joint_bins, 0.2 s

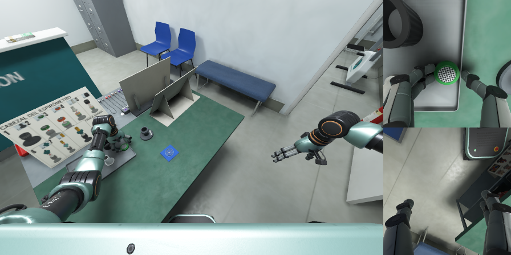R joints -17 87 116 80 -76 -63, 381 -448 203, 0 0 -100, 0 100 0, 126, tips 0 -75 146, 12 74 147, -12 74 147. L joints 28 22 58 19 -88 120, 545 426 21, 0 0 -100, 66 -75 0, 49, tips 0 35 145, 12 -30 146, -12 -31 146. Torso joints 774. Base. Head 0 52. Camera 128 -1 749, 61 0 -79, 0 -100 0

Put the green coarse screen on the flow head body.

126 132 128 130 132 129 255 128 128 128 128 128 128 128 128 128 127 128 131 128 126 129 113 128 131 128 128 125 128 128 125 128 128 128 128 128 128 128
